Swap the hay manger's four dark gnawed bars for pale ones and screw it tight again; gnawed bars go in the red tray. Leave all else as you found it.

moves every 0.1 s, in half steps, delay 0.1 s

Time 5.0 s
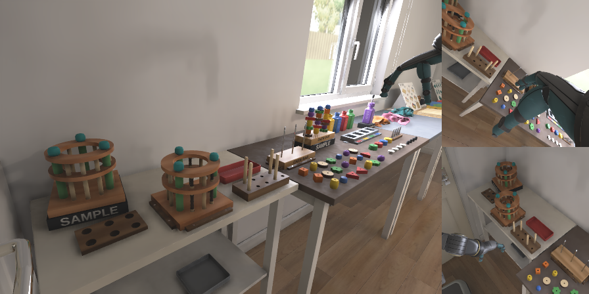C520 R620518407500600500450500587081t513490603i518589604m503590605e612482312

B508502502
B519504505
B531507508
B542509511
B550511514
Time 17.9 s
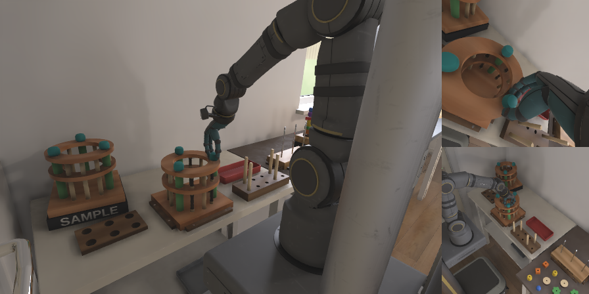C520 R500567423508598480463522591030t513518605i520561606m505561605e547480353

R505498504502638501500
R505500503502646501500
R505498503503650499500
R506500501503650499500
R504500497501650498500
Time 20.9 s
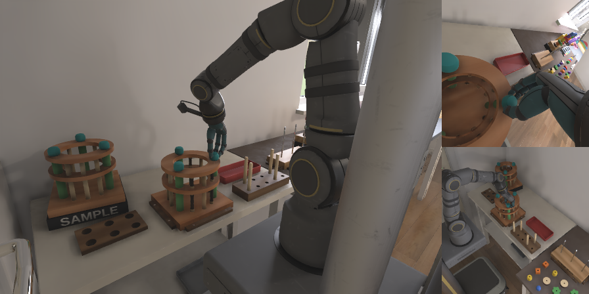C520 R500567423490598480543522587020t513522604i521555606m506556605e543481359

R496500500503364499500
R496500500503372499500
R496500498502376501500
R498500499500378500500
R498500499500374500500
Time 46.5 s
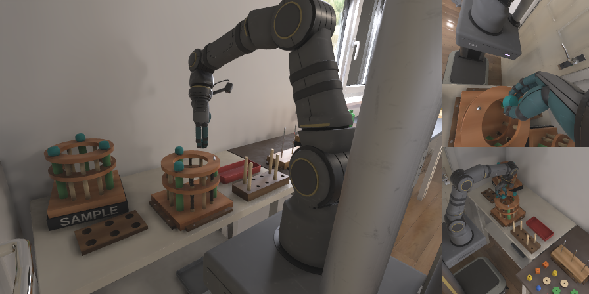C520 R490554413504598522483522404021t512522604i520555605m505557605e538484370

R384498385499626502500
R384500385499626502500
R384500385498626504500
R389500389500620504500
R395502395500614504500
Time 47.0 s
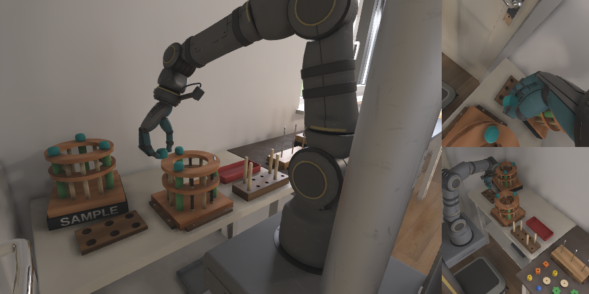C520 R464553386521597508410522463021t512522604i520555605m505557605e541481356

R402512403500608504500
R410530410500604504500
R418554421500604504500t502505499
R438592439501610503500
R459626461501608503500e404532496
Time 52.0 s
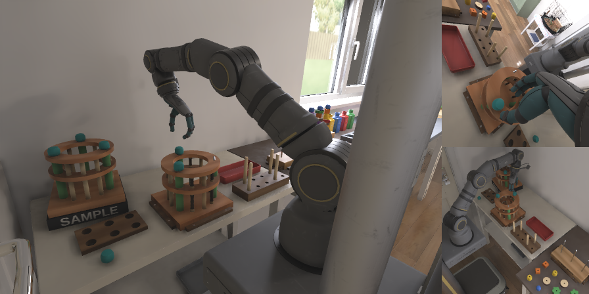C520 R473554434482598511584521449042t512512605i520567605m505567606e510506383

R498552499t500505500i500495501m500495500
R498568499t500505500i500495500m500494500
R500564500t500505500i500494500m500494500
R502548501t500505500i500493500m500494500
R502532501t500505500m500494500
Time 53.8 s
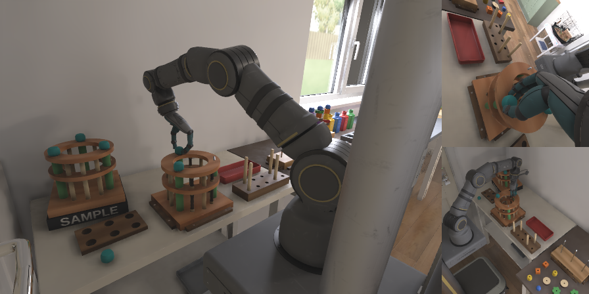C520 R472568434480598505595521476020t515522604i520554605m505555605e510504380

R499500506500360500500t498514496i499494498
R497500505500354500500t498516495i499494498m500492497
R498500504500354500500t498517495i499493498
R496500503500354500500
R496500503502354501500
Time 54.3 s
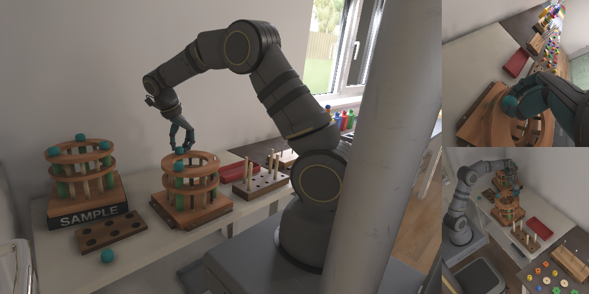C520 R472568435485598485569522569019t515523604i520553605m506555605e519492372

R497500501502354501500
R497502501502354501500
R498502499500354500500
R498502499500354500500
R499502497500354500500
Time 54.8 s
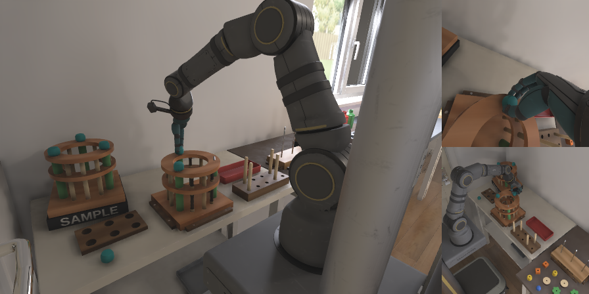C520 R472567435504598479482522596019t514523604i520553605m506556605e529487370

R499502497502354501500t497516495m499490497
R501502498502354501500
R501502498499354502500
R501502498499354502500
R503502499497354501500e520548583
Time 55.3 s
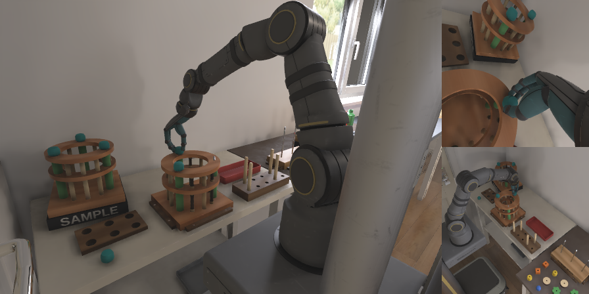C520 R471567434522598496405522521019t513523604i520553605m505556605e538489381

R503500499497354501500
R504500500497354501500
R504500502497356501500
R504502502497356501500
R504502502497354501500
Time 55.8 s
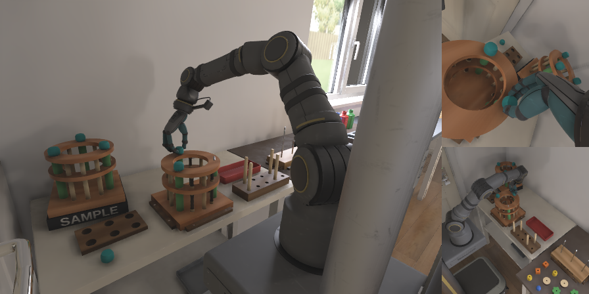C520 R472567434514598516436522427019t513523604i520553605m505555605e537501396

R505502503498354499500
R505502503498354499500
R505502503500354500500
R503502504498380499500
R501502503499426497500
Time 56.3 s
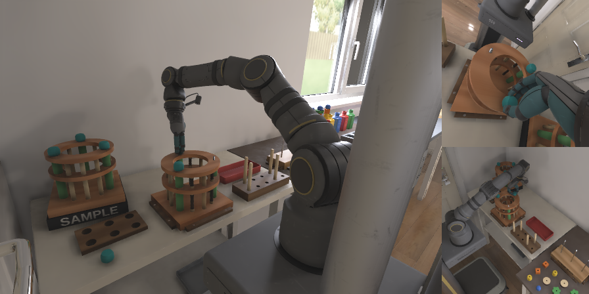C520 R473567434493598520531521407019t513523604i520553605m505555606e526512400

R500502500499468497500
hold
R498502499500498500500
hold
R500500500
hold
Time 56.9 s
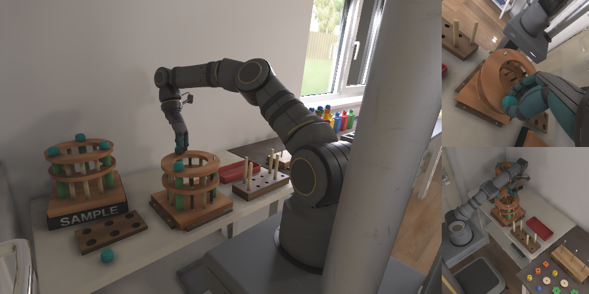C520 R472567434491598519544521413019t513523604i520553605m505555606e524512400

hold
hold
R500500500500500500500
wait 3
Rt497515495i499495499m500491496
Rt498507498i500498499m500495498
R498502499500504500500t500499500i500500499m500500501
Ri500501500m500501500
R498502499500506500500t500499500i500502500m500502500
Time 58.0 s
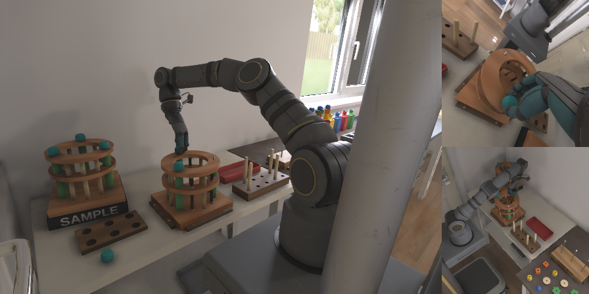C520 R472567434491598519544521413022t514521604i521554605m505556606e525512400

R498500499500536500500t499499500i500502501m500502500
R498500499500582500500t499497500i500503500m500504500
R497500501500622500500t499497500i500504500
R496500500497642501500
R495498502497648501500t500499500
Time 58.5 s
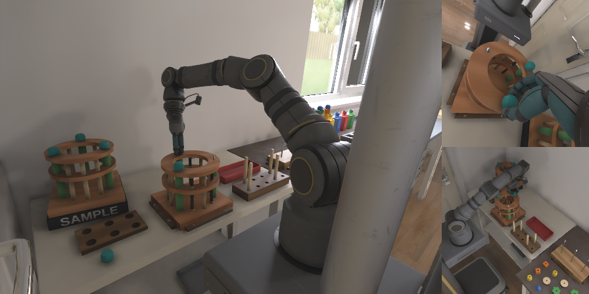C520 R472568434503598521488522403029t513518604i521559605m505561606e530508400

R496498503499648502500i499502500
R496498503499650502500
R498498504499650502500
R499498506499650502500
R499498506500648500500
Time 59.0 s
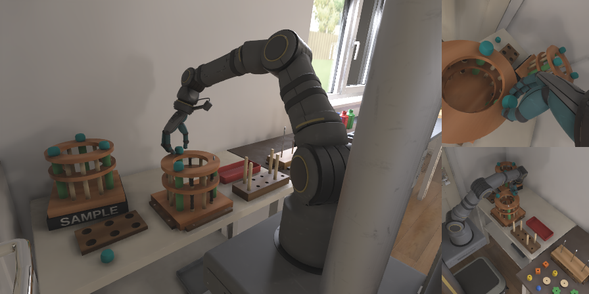C520 R472568434520598507408521467031t513517604i520561605m505561606e539495390

R501500507500648500500
R502500505502648501500
R502498505501650503500
R502496505501650503500
R502496505501650503500
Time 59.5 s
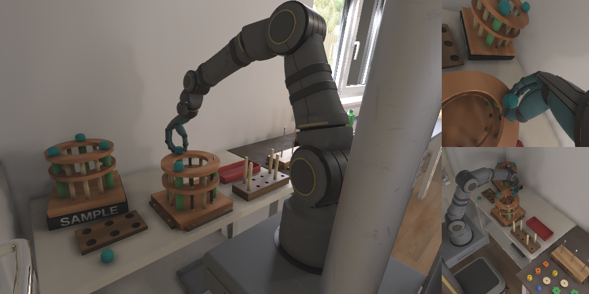C520 R472568434518598487422522558031t513517604i520561605m505561606e537487377

R502498505502648501500
R505498504502650501500
R505498504503650499500
R505498503503650499500
R506500501502650496500
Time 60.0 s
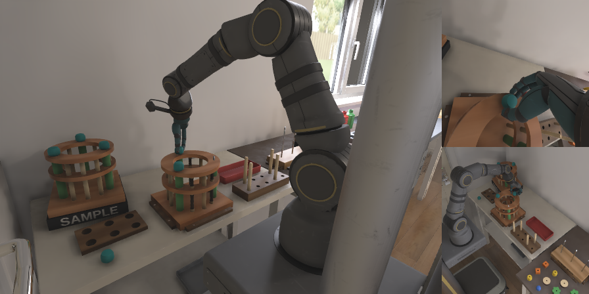C520 R472567435493598479525522594031t513517604i520561605m505561606e525488370

R507500499501650498500
R505500498501650498500
R503500495501650498500
R503500495501650498500
R501500494500648500500
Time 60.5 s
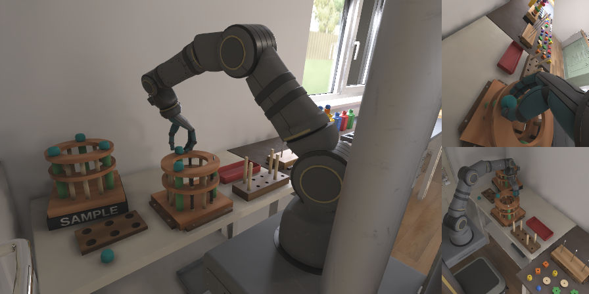C520 R472567435480598494593521530031t513517604i520561605m505561606e515496374

R502500496500648500500
R502500496498618499500
R501500498498570499500
hold
R502500501500508500500
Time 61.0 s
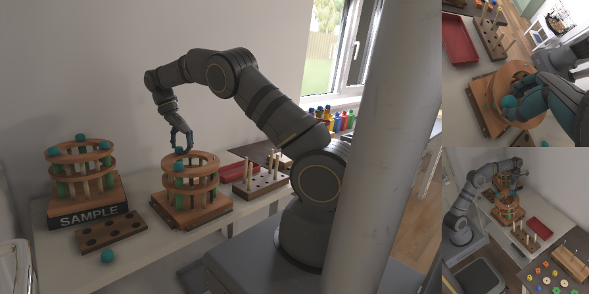C520 R472568434482598511584521450031t513517604i520561605m505561606e509507382

hold
hold
Rt500504500i500498500m500496499
R500500500500498500500t500505500i500496500m500494499
Rt500505500
R499500502500494500500t500499500i500496500m500495500
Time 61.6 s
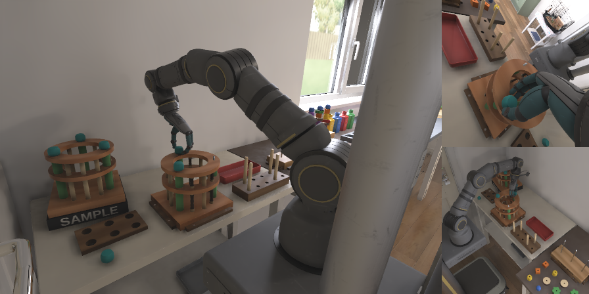C520 R472568434483598511584521449027t513519605i520559605m505558605e509507382

R501498503500482500500i500496500m500501500e506494501
R503498504500442500500i500496500m500501500
R502498505499398502500t500504499i500499500m500498499
R500500504500366500500t500510498i500498499m500495498
R500498504500354500500t500512498i500497499m500494499
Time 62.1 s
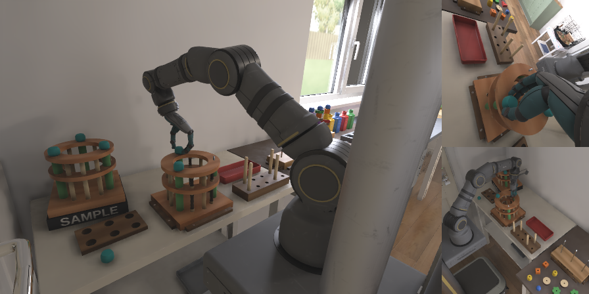C520 R472568435479598503596521484023t513520604i520555605m505556605e511502378

R499498506500352500500t500512498i499496499m500495499
R497498505500350500500t500512497i499495499m500494498
R498500504501350498500t499512497
R496500503500350500500
R497500501500350500500m500493498
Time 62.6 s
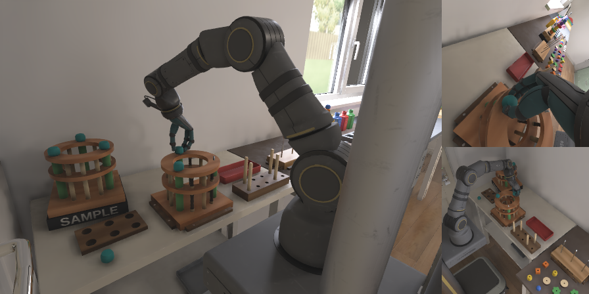C520 R472568435487598483559521578020t514522604i520554605m505555605e522490371

R497500501500352500500
R498500499502352501500
R498500499500352500500
R499500497500352500500
R499500497499352502500
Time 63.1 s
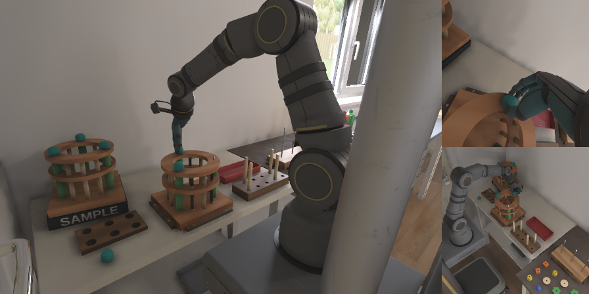C520 R471567435510598481458522588020t514522604i520555605m505556606e533486371

R499500497499352502500
R501500498499350502500
R502500496497350501500e526540581
R502500496496350503500
R504500497496352503500
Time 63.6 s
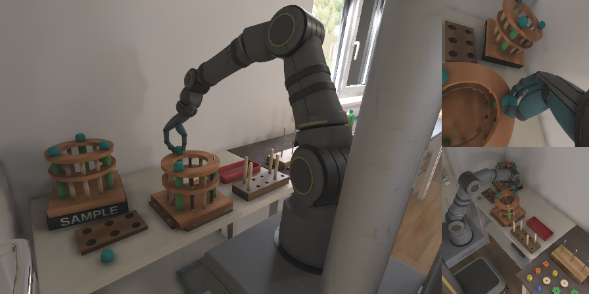C520 R471567434522598498403522514020t514522604i520555605m505556606e538489382

R505500498497352501500
R505500498497352501500
R505500498498350499500
R506500501498350499500
R506500501498352499500
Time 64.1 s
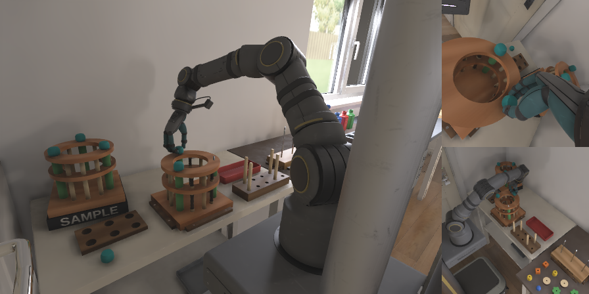C520 R472567434512598518444522420020t514522604i520555605m505556606e536502397

R505500503499352497500
R505500503499362497500
R504500502499404497500
hold
R502500501t498511497m500492497
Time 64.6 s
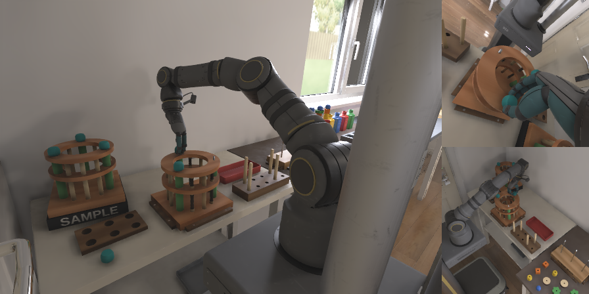C520 R472567434492598520538522410020t514522604i520555605m505556606e525512400

Rt497509498i500497499m500493497
Rt497507498i500498499m500494497
Rt498507498
Rt499504499i500499500m500497499
Rt501500500i500500501m500500501
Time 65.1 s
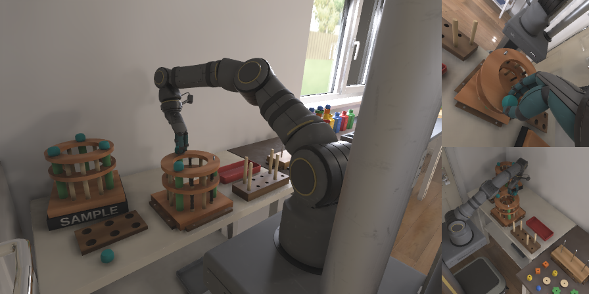C520 R472567434491598519544521412022t513521604i520555605m506556605e524512400

R500500500500502500500t501499500i500501500m500501500
R500500500500504500500t500499500i500502500m500502500
R500500500500534500500t500498500i500503500m500503500
R497500501500580500500t500497500i500504500m500504500
R497500501500622500500t500497500
R497498501499642502500t500499500
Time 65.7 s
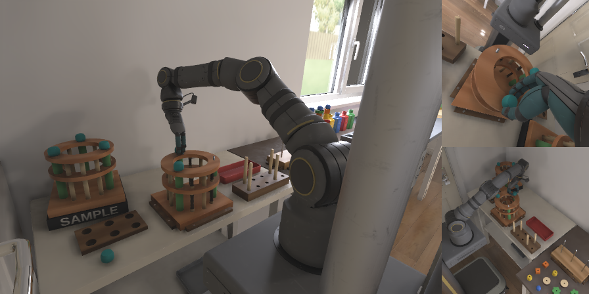C520 R472568434499598521509521403029t513518604i520559605m506560606e527510400

R497498501499648502500i500501500
R496498503499650502500i500501500
R496498503499650502500t499500500
R496498505499650502500
R497498505499648502500
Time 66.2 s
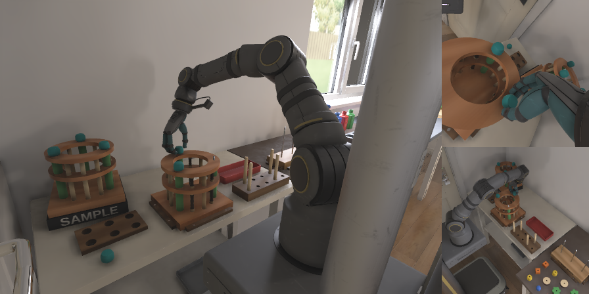C520 R472567434517598514424522439030t513518604i520560605m506561606e536500395

R499500506499648502500
R501500507499648502500
R502498505501650503500
R502498505502650501500
R502498505502648501500
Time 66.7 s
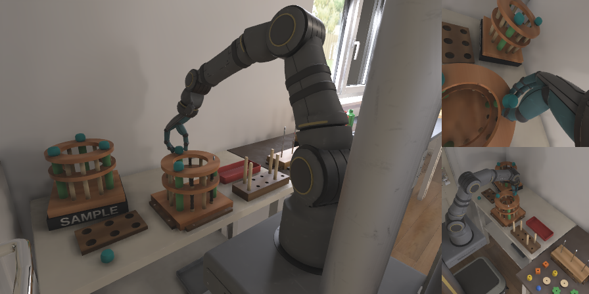C520 R472568434519598489416522549030t513518604i520560605m506561606e537487377

R502498505501648503500
R504498506502648501500
R505498504502650501500
R505498504503650499500
R505498503503652499500
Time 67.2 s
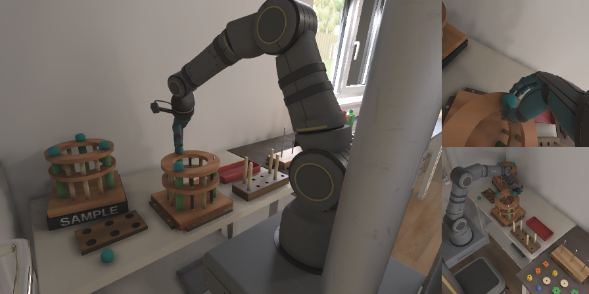C520 R472568435498598478504522597030t513518604i520560605m506561606e528487369

R506498501501650498500
R505498498501650498500
R504500497501650498500
R504500497501650498500e443556540
R503502495501650498500
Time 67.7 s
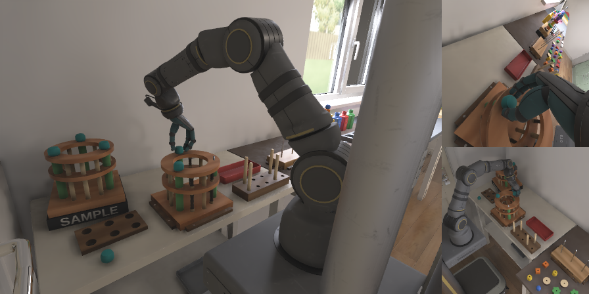C520 R472567435480598492589521540030t513518604i520560605m506561606e515496374

R503500495498648499500
R501500494498648499500
R502500496498618499500
R501500498498570499500
R502500501500528500500
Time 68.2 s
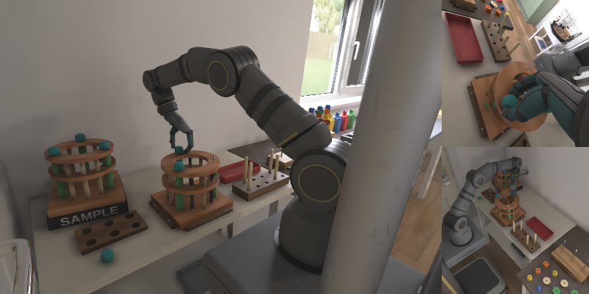C520 R472567434482598510587521455030t513518604i520560605m506561606e509505381

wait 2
R502498501500500500500
Rt500503500i500497500m500496500
Rt500505500i500495500m500494500
R500500500500498500500t500505500
R500500500500494500500t500499500i500495500m500494500
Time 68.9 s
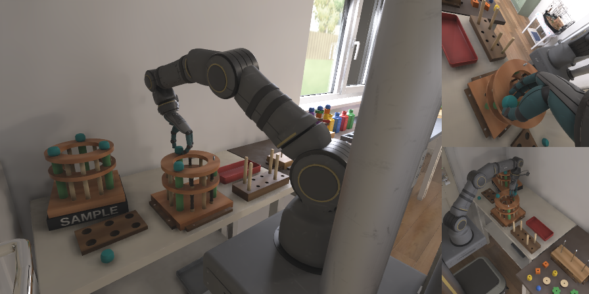C520 R472567434482598511584521449025t513520605i520557605m506557606e509507382

R500500500500482500500t500499500i500495500m500499500
R501500503500442500500i500495500
R502500505500398500500t500505499i499499499m499497498
R501498507500366500500t501510498i499497499m499494498
R499498506500354500500t501514497i499494498m499492497
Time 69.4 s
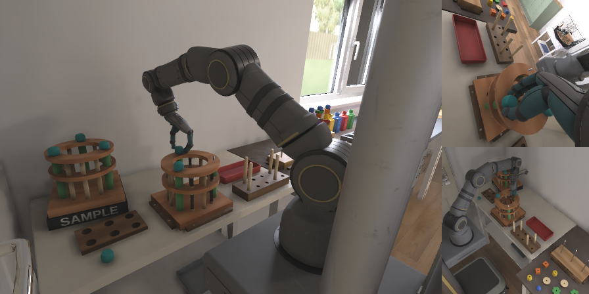C520 R472568434480598506594521474023t513519605i521554606m506556606e510504380

R497498505500350500500t500515497i499493498
R497498505500350500500
R496498503500350500500
R496498503501352498500i499493498m500492497
R497498501500352500500
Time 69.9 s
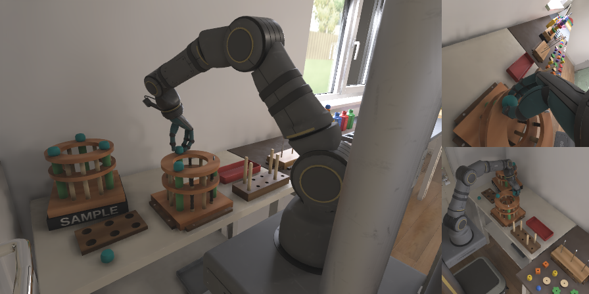C520 R472567435485598484567522571021t513521605i520554605m505555605e519492371

R496498500500352500500
R496498498500350500500
R496500498502352501500
R498500499502352501500
R499500497500352500500t499513497
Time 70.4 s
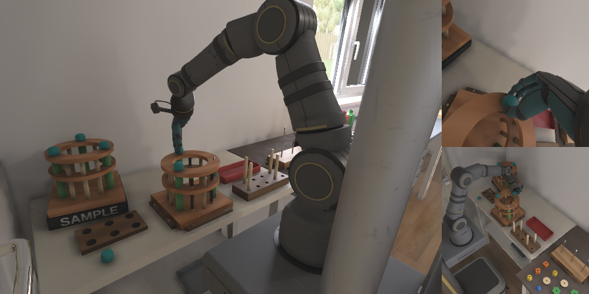C520 R471567435508598480467522592021t513522605i520555605m505555606e531486370

R499500497499352502500e540518561
R501500498497352501500
R502498496496350503500
R502498496496350503500
R504498497496350503500
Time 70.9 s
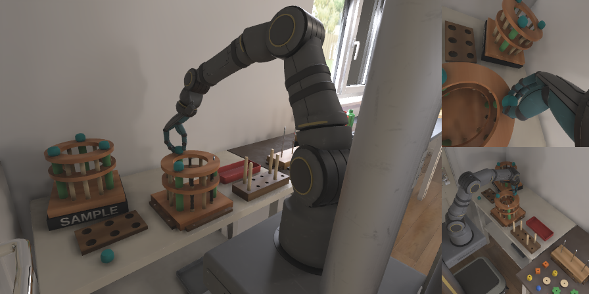C520 R471567434522597498404522514021t513521605i520554605m505555606e538490382

R505498498497352501500
R505498498497352501500t499513496
R506500501498352499500
R506500501498350499500
R508500502498350499500
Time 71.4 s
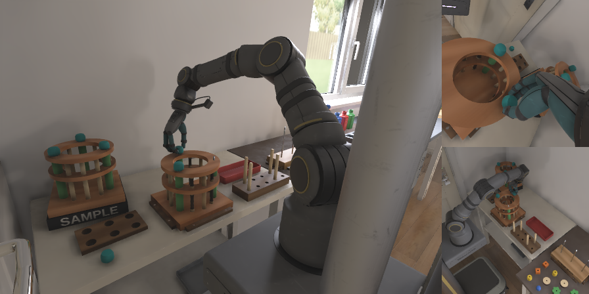C520 R472567434512598518444521420021t513521605i520554605m505555606e535502396

R508500502498352499500
R507498503498364499500
R505498503498406499500
R504498502498450499500
hold
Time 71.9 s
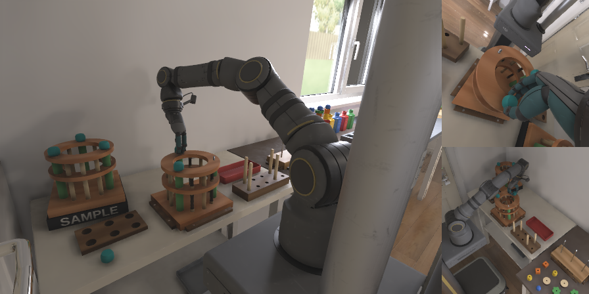C520 R472567434491598519540521411020t511522604i520554605m505555606e524512400

Rt500508498i499494498m501494497
hold
Ri499495499m500494498
Rt500504499i499498499m500497499
R501498503500502500500t500501500i500501500m499500500
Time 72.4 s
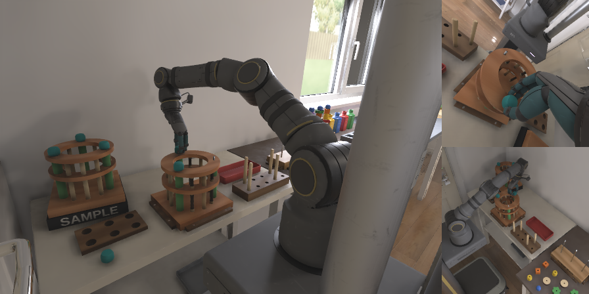C520 R472567434491598518544520413021t511521604i521554605m506555606e524512400

R499500502500504500500t500499500i500501500m500501500
R500500500500506500500t500499500i500502500m500502500
R500500500502534501500t501498500i500502500m500502500
R498500499502580501500t501496500i500503500m500503500
R497500501500620500500i500503500
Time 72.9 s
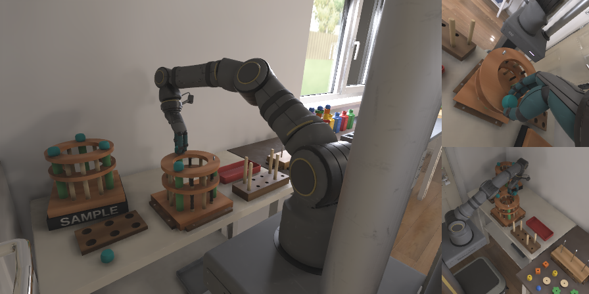C520 R472567434493598520534521408026t511519604i520557605m505558606e526511400

R496498500500642500500t501498500i500503500m500503500
R495498502497648501500t501500500
R496498503499650502500t501501500
R496498503499650502500m500500499
R498498504499650502500
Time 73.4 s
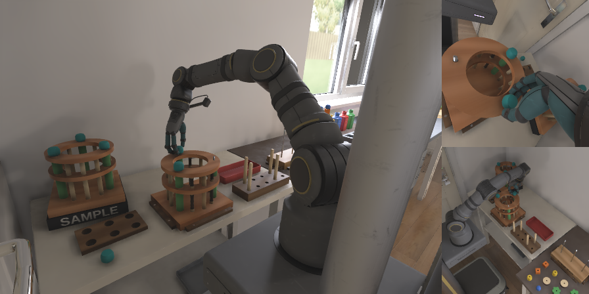C520 R472567434513598517439521424031t512517604i520560605m505561606e536500395

R498498504499648502500
R499500506499648502500
R501500507500648500500
R501498507500650500500
R502498505502650501500
